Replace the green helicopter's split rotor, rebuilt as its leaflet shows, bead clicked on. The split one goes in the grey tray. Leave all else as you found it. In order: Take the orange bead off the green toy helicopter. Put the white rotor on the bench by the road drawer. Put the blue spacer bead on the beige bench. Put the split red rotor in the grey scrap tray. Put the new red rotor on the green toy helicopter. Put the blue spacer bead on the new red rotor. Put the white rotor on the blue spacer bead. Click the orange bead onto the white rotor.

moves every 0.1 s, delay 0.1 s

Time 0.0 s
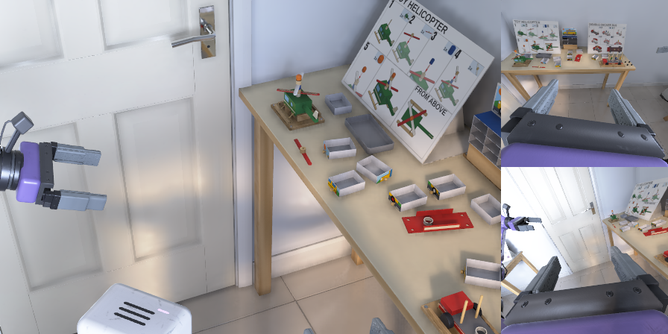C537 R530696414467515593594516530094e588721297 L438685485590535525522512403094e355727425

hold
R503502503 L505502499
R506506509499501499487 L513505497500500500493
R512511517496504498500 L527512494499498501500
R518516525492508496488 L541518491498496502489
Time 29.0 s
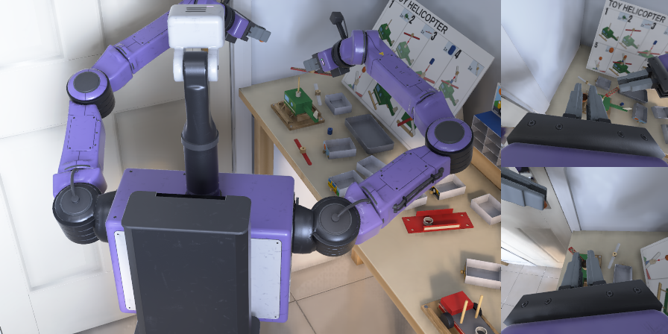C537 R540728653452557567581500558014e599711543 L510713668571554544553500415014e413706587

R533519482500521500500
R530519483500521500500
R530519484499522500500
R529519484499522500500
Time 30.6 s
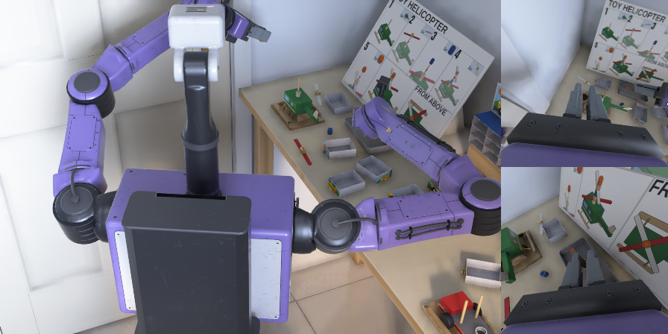C537 R577755632511557581599500486014e611727515 L510713668571554544553500415014e413706587

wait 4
R500502500
R500509501
R500516501
R500516501
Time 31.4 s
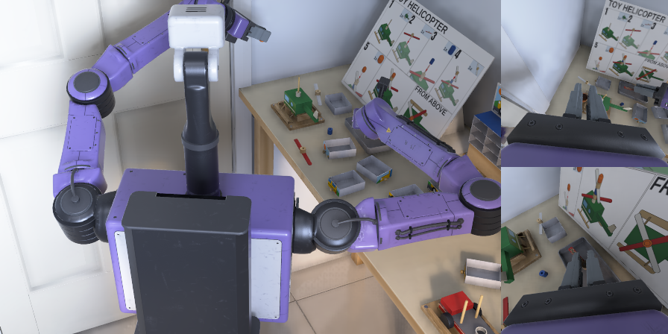C537 R577756632511558581599500486014e611727515 L510713667571554544553500415014e413706587

R500512500
R500508500
hold
hold
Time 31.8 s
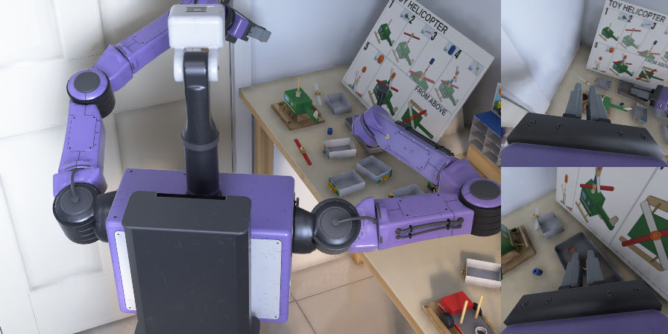C537 R577761633511558581599500486014e612727515 L510713668571554544553500415014e413706587

R500500500
hold
hold
R500500500500500500512
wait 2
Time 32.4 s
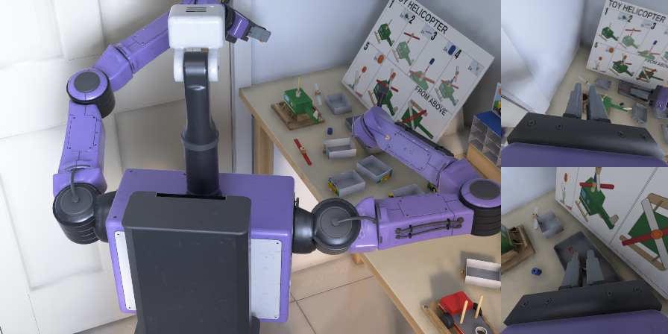C537 R577762633511558581599500486014e611728515 L510713668571554544553500415014e413706587

hold
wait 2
R499491500
R496482500500501500500
R486469502500504500500
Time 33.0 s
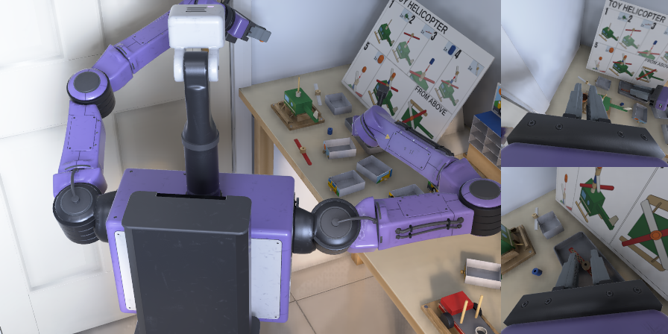C537 R577760633511558581599500486026e611727515 L510713668571554544553500415014e413706587

R474461503500508500500
R460460502500512500500
R451466498500516500500
R445474492500519500500
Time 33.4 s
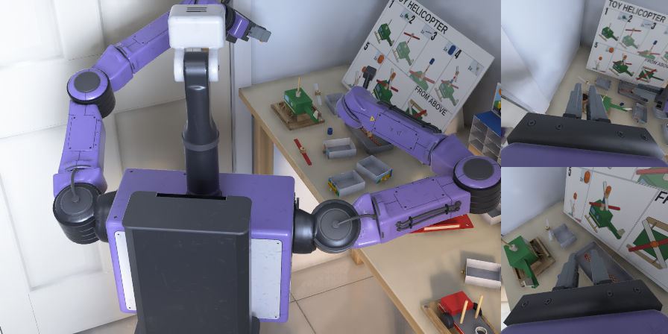C537 R567748634519558579597500476026e609719522 L510713668571554544553500415014e413706587

R443481486500521500514
R444489478500522500500
R446497470500522499500
R450506463500521499500
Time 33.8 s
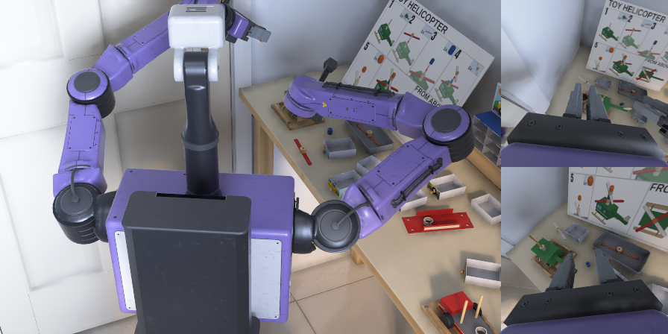C537 R547742628539558572588500453040e597701539 L510713668571554544553500415014e413706587

R456516459500519500500
R467527462500515500500
R478534469500511500500
R488532481499506500500
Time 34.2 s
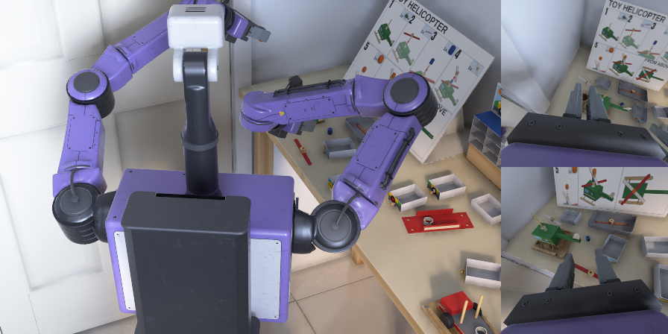C537 R532748615554557563576501435040e579689551 L510713667571554544553500415014e413706587

R495525490
R498514496
R500507498
hold
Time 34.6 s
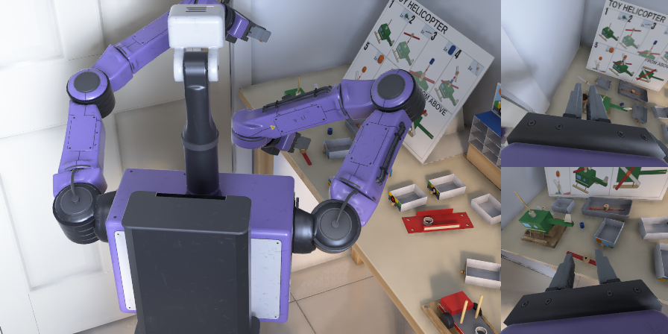C537 R530756611556557560573500432040e573690556 L510713668571554544553500415014e413706587

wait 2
R501502501
R502505503500501500494
R506512507
R510517511
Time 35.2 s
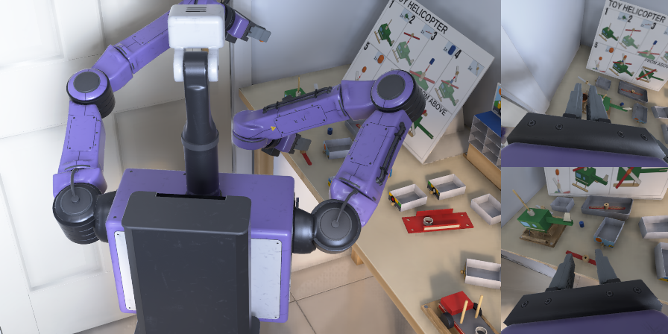C537 R531757612556557560573500432036e573691557 L510713667571554544553500415014e413706587

R511517511
R508513508
R505507505
R502503502
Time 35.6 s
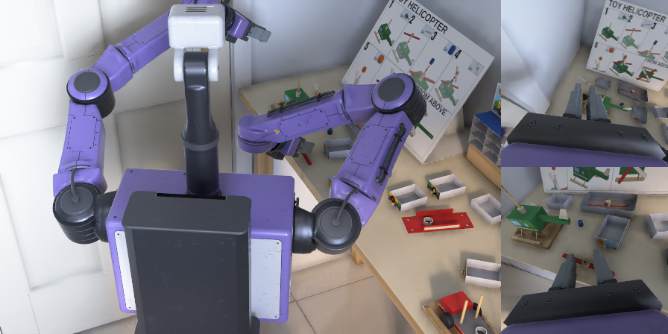C537 R534762615556557560573500431034e575694558 L510713668571554544553500415014e413706587

hold
R500501500
hold
hold
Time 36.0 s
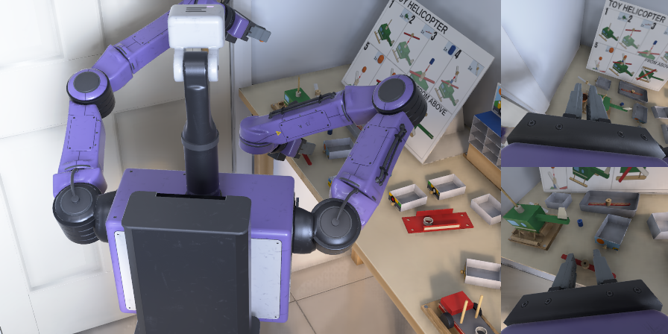C537 R535763616556557560573500431034e575695558 L510713668571554544553500415014e413706587

hold
R500499500500500500466
hold
hold
hold
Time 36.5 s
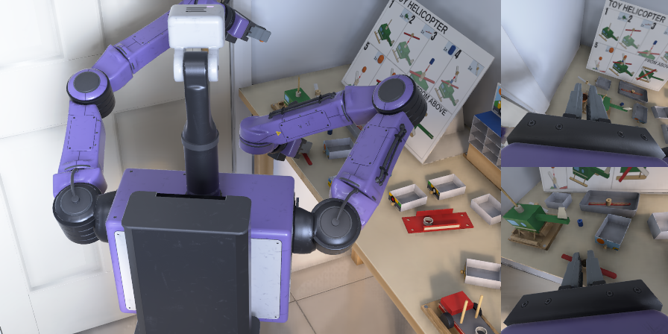C537 R535763616556557560573500431013e575695558 L510713668571554544553500415014e413706587

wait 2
R500493503500499500500
R499485507500497500500
R499474516500492500500
R498468523500486500500
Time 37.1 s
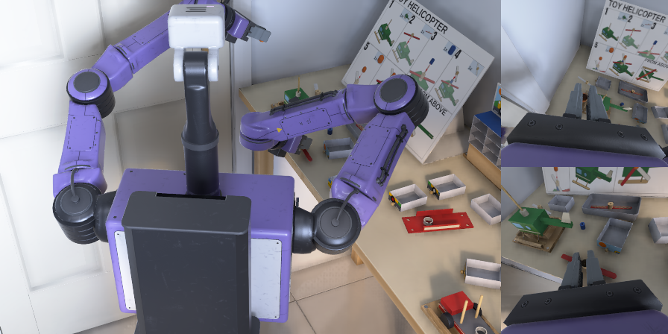C537 R534760617555557561574500433014e576694558 L510713668571554544553500415014e413706587

R498468526500481500500
R498471525501479500500
R498475524501478500500
R498478523501478500500
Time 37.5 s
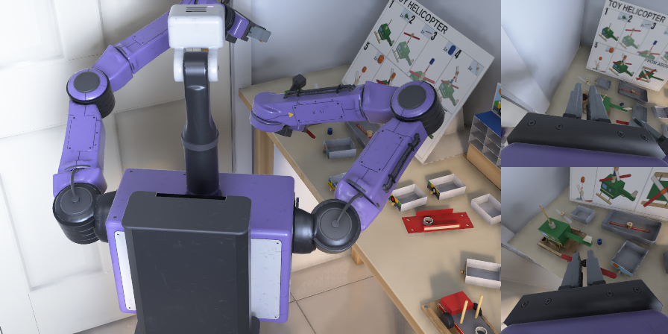C537 R534749626540558571587500451014e583695552 L510713668571554544553500415014e413706587

R498480522500477500500
R498482521500477500500
R498483522500477501500
R498483522500478501500
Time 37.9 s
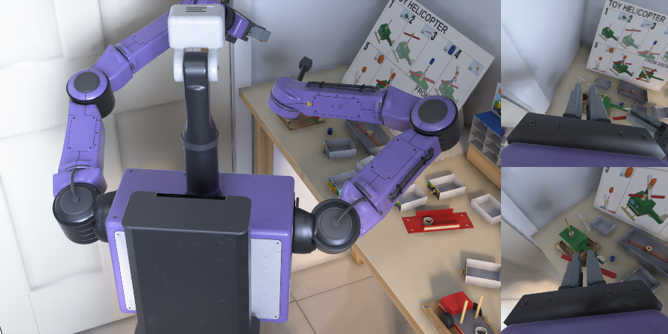C537 R533742634520558579597499476014e591700546 L510713668571554544553500415014e413706587

R497483523501478501500
R497484525501478500500
R497484528501478500500
R498484531501478500500
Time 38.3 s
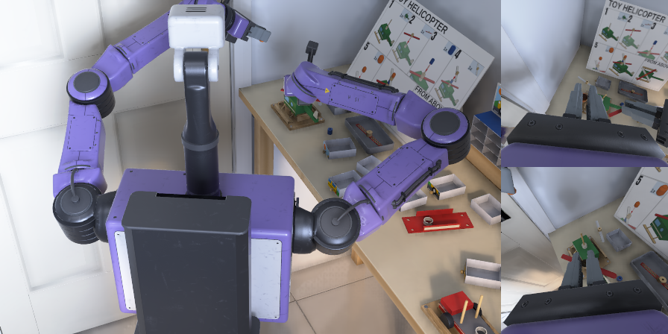C537 R532736643498557582600500503014e597705543 L510713667571554544553500415014e413706587

R497487535500480501500
R497490537500483501500
R497496531500488501500
R498502522
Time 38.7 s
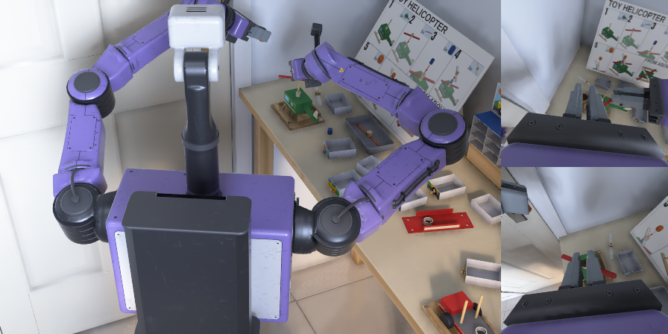C537 R532732655479558579597500526014e596707545 L510713668571554544553500415014e413706587

R499505511
hold
hold
hold
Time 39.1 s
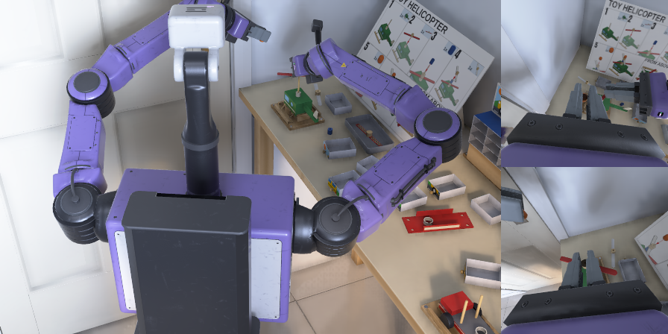C537 R531733659476557579596500529013e594708548 L510713668571554544553500415014e413706587

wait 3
R500501500
R500503500
R500505500
R500506500
R500507500
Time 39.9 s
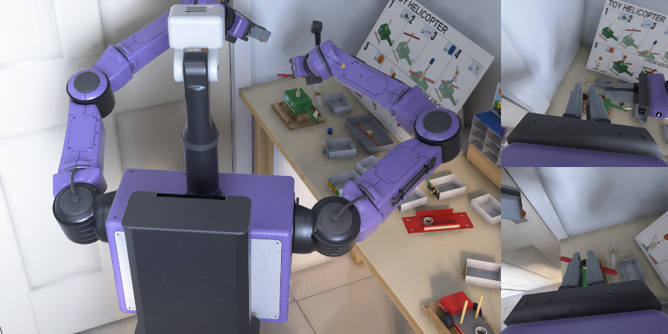C537 R531734659476557578596500529013e594709549 L510713668571554544553500415014e413706587

R499507500
R499507500
R500507500
R500507500
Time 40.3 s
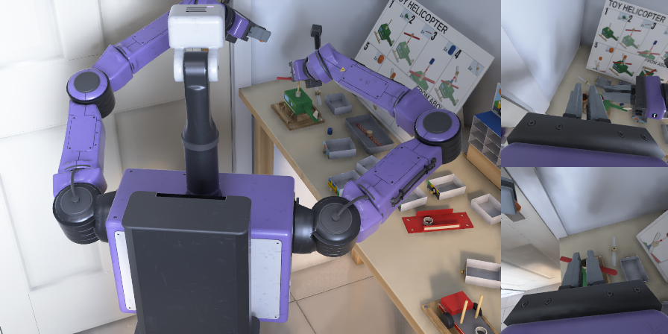C537 R531736659476557578596500529013e595709549 L510713668571554544553500415014e413706587

R500507500
R500507500
R500507500
R500506499
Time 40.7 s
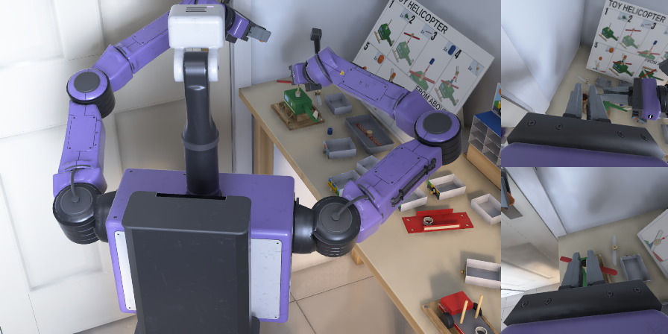C537 R531739659476557578596500529013e595710549 L510713668571554544553500415014e413706587

R500506499
R500506500
R500507500
R500507500
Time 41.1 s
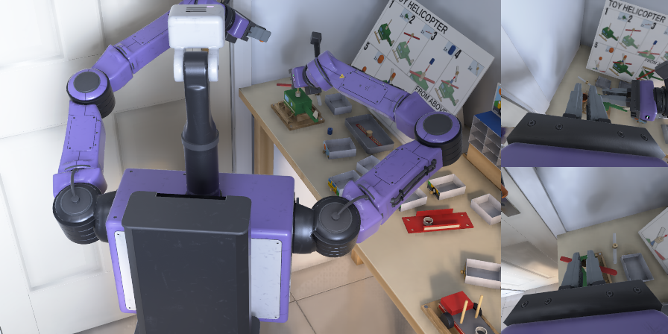C537 R531741659476557578596500529013e595711549 L510713668571554544553500415014e413706587

R500507500
R500507500
R500507500
R500507500
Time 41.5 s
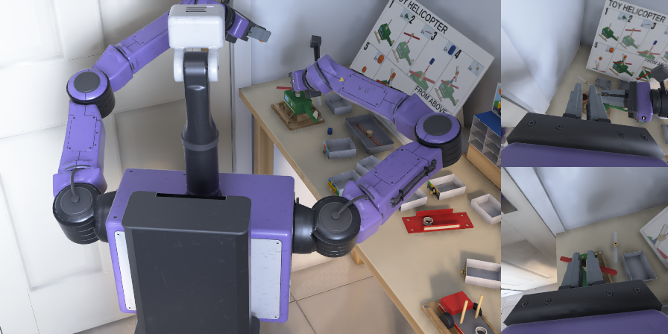C537 R531744659476557578596500529013e595712549 L510713668571554544553500415014e413706587

R500505500
hold
hold
hold
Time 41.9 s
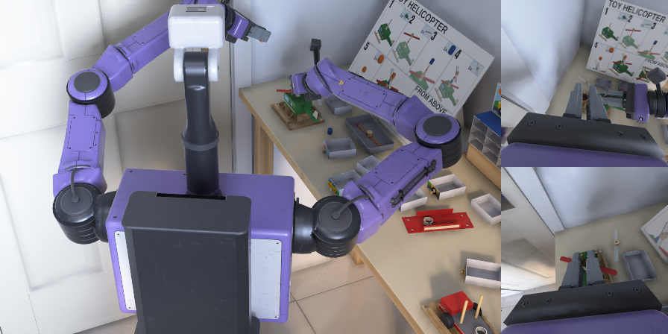C537 R531746659476557578596500529013e595713549 L510713668571554544553500415014e413706587

R500500499500500500527
hold
hold
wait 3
R502494495
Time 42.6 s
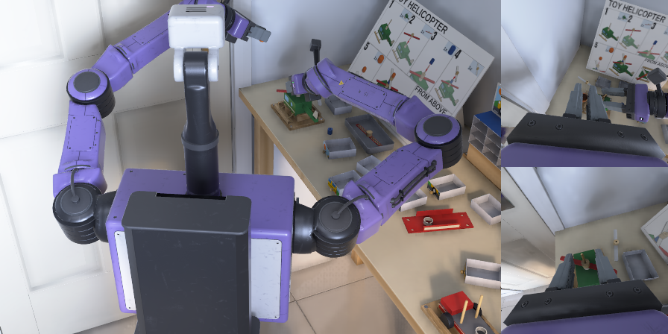C537 R531746659476557578596500529040e596713549 L510713668571554544553500415014e413706587

R506488489
R517480479
R528477472500499500500
R541485470500496500500
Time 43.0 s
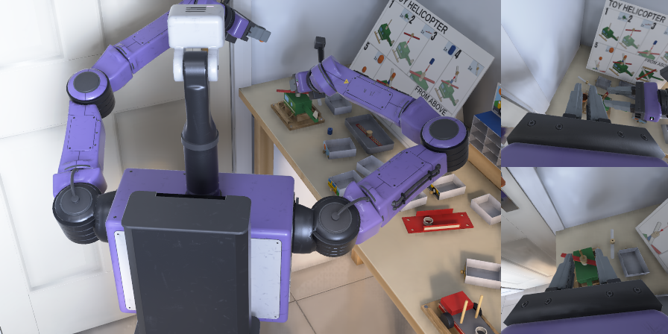C537 R535741654476557579596500529040e598712546 L510713668571554544553500415014e413706587

R547499471500492500500
R546518471499487500500
R538531469500483500500
R523538467500483499500
